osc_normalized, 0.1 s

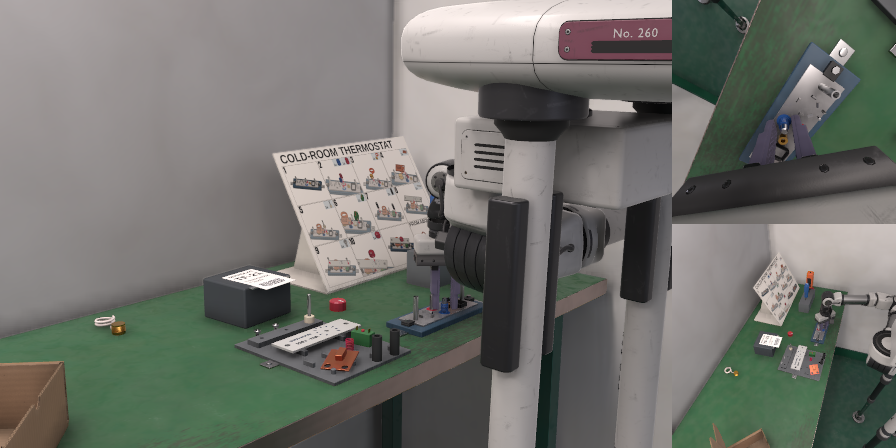R 536 -287 836, 0 1 -100, 69 72 1, 22. Base. Camera -301 830 1284, 69 -69 -21, -71 -70 -1

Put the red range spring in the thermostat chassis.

[0.000, 0.000, 0.050, 0.000, 0.000, 0.000, 0.60, 0.000, 0.000, 0.000]
